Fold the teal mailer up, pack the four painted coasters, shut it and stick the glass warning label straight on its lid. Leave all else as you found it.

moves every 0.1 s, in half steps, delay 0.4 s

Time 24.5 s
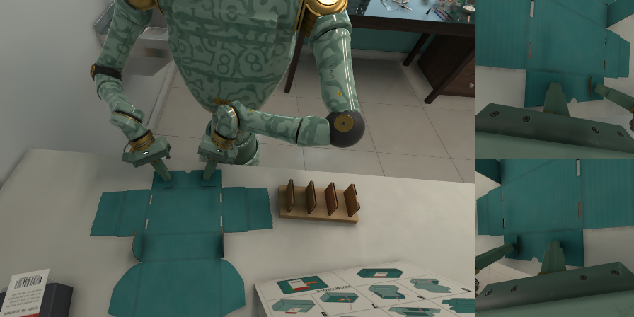C555 R450666347540584463409534478000e391631429 L481667349465584458406466511000e564602347

R503504500 L501500501
R506478495 L503470503e502478490
R509450486501498501500 L507434505501502499510e505454482
R513432475500484506500 L517408501499516490509e513426475
R517432468498468510510 L528404499496534477519e517406474
R518446463496456514506 L533420495493546468500e518402478
R518460463496450517515 L532438493494554466525e511408488
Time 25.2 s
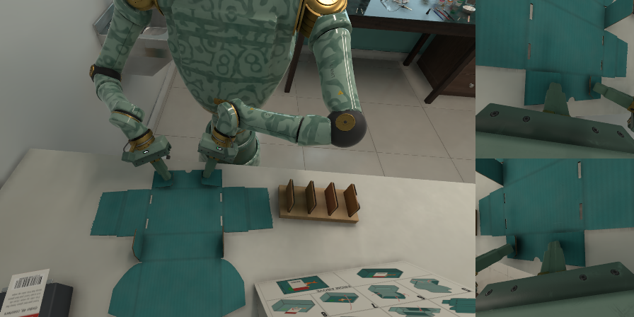C555 R451663346540584463409534478000e391631428 L481663350465584458406466511000e564600346

R518472463497448518500 L531452496494558463500e507418493
R519482464496448517516 L530462498492556461523e502434496
R521492463496448517500 L526474499492556461500e495448497
R518500463496448517517 L523486501492558461520
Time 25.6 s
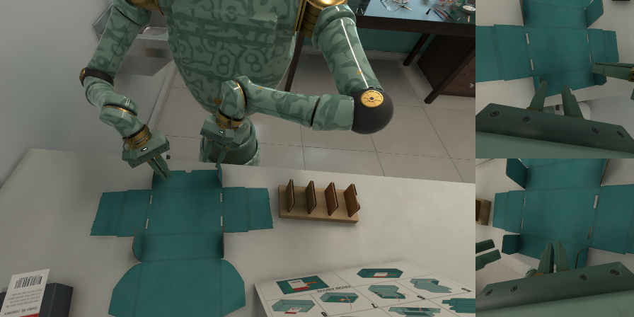C555 R455650339541587472415526455004e391625413 L487645349469588464408482536043e568583342

R518508466496448517500 L517500504492558461500
R517518468495448518519e549490456 L511512506492556461513
R513528472495448518500 L504526507494556463500
R511536477495448518520 L500540506494554463500
